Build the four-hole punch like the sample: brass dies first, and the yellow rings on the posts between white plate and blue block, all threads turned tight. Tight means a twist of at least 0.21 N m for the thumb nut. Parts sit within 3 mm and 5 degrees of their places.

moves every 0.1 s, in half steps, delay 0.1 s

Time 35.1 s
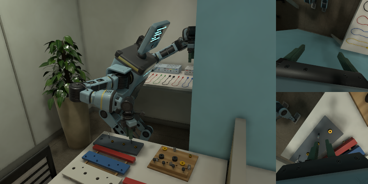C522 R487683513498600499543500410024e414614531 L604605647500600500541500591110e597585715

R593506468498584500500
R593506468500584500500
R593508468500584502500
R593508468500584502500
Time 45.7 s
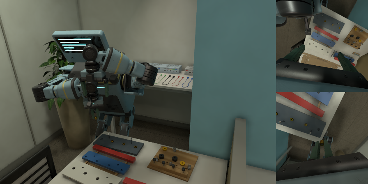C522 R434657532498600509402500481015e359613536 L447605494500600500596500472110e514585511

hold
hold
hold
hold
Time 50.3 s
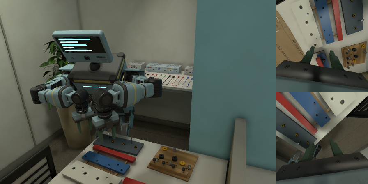C522 R422663505498600504417500445050e354617538 L464649456500600500584500554050e521602507

R454448427498468499500 L528572436500460500500
R456448426498468499500 L527570438498460500500
R456452426496468499500 L527572440498460500500
R454462425495468497500 L526570445500462500500
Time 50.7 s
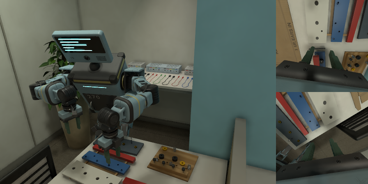C522 R412652489498600502432501426050e355611538 L470665442500600500563500577050e516610504

R456490428497468497500 L517554459500474500500
R463522437498472499500 L509536475498486499500
R476560460498482500500 L504516489
R492590485
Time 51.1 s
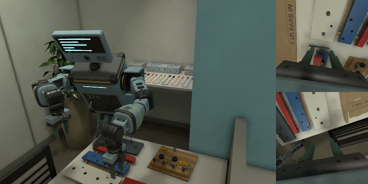C522 R403652474500600501449500414050e359609537 L474676434500600500549500587050e509617502

R500604498
R500604500
R500600500 L500500500
R500594500
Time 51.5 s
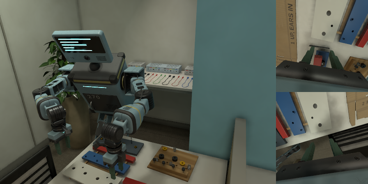C522 R403674474500600500451500413050e358620537 L474675434500600500549500587050e509617502

R500574500
R500548500
R500522500
hold
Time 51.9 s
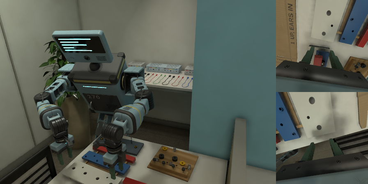C522 R403688474500600500451500413050e358628537 L474675434500600500549500587050e509617502

hold
R504520499 L498514500
R505540497500498500500 L498532500
R503544497 L498556499
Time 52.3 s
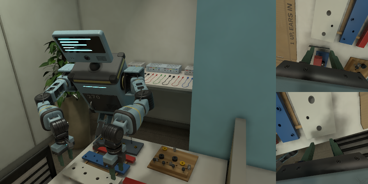C522 R403691474500600500451500413050e359630537 L473678434500600500549500587050e509617502

R500536498 L498572499
R500522500 L498574499
L500562498
L498544500
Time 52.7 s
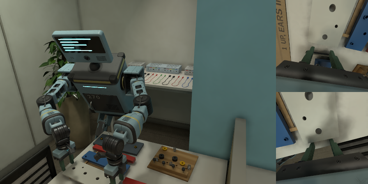C522 R403698473500600500452500412050e361634537 L473691433500600500549500587050e507625502

L500530500
L500516500
hold
hold
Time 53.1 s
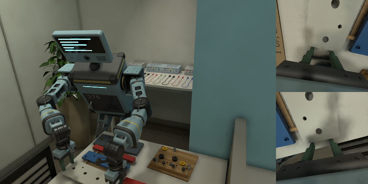C522 R403698473500600500452500412050e361634537 L473698433500600500549500587050e505629502

hold
R501500498 L498500500
R507500496 L493500504
R513500495 L489500507
R513500493 L487500507
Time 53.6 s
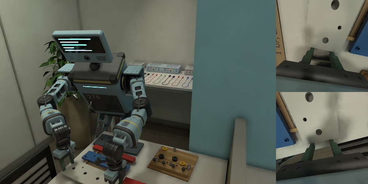C522 R404698473499600500452500412050e362633537 L472698434501600499549500587050e505628502

R517500492 L481500508
R519500492 L479500509503502503500
L478500509
hold
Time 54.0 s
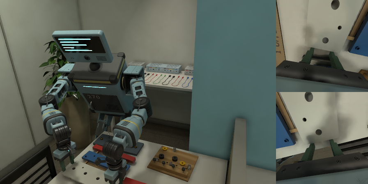C522 R404697472498600502452500412050e364633537 L473698434502600499549500587050e506628502

hold
R519486494 L476484510
R519468494 L476468510
R519450494 L476454510
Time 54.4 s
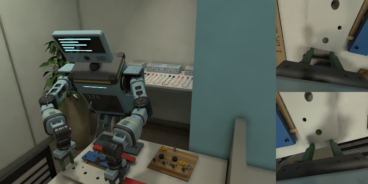C522 R404696472497600502452500412050e365633537 L473696434502600499549500587050e506628502

R519442495 L476446512
R521432495 L476434510
R522424499 L477428514
R528436516 L485438534503502505500
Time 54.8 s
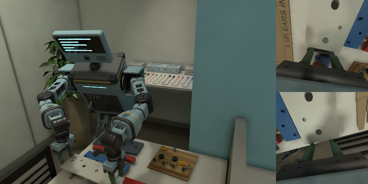C522 R404684472497600502452500412050e363627536 L473684434502600499549500587050e508622502

R535458535496500493500 L494460555503500505500
R543482552496498493500 L503486573503500505500
R546498563497498495500 L507502585503498505500
R546508567499498494500 L509510590
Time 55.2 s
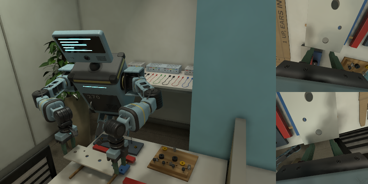C522 R408677482497600501454500411050e357623537 L477677445503600498547500588050e521617505

R549508569498496492500 L509510590503498505500
R549508569 L509512590503498505500e566496536
R549508569496496493500 L509512590
R546508565 L508510588504498507500
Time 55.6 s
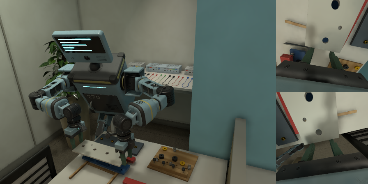C522 R414680498497600502456500410050e351626539 L484680463503600498545500589050e538617513

R545506561498496492500 L507510583504498507500
R540506550 L502508571503498505500
R536504539498498492500 L497506558
R530500524 L491504541
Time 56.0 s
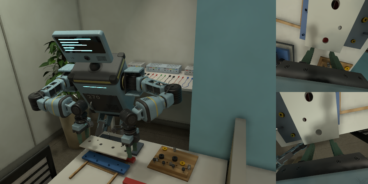C522 R419683511497600502458500409050e349628539 L490683477503600498543500590050e550618521

R527498512496498493500 L486502528504500507500
R523498503 L482502519
L480500513
hold
